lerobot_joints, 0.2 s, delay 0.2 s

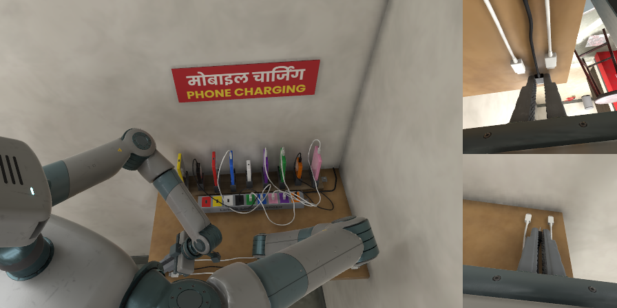R joints 66 35 -132 98 28 -105 -17, 521 -467 866, 35 -84 -42, -92 -38 0, 8. L joints 70 -6 -128 97 94 -90 43, 287 60 867, -27 62 -74, -92 -40 0, 15. Torso joints 888. Base. Camera -13 -384 1962, 59 29 -76, 38 -92 -6
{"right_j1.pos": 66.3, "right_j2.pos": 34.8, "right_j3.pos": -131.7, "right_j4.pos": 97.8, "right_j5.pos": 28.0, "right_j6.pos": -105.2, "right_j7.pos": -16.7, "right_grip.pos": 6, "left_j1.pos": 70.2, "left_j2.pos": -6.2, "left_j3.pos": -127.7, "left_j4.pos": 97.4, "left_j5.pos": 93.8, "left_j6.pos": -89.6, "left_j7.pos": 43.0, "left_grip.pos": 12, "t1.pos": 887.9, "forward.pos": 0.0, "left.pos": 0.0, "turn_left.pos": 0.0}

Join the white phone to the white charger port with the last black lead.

{"right_j1.pos": 71.8, "right_j2.pos": 36.9, "right_j3.pos": -128.4, "right_j4.pos": 105.7, "right_j5.pos": 30.8, "right_j6.pos": -107.5, "right_j7.pos": -18.4, "right_grip.pos": 0, "left_j1.pos": 74.6, "left_j2.pos": -5.8, "left_j3.pos": -123.4, "left_j4.pos": 102.4, "left_j5.pos": 94.7, "left_j6.pos": -89.8, "left_j7.pos": 45.4, "left_grip.pos": 0, "t1.pos": 888.1, "forward.pos": 0.1, "left.pos": 0.0, "turn_left.pos": 0.0}
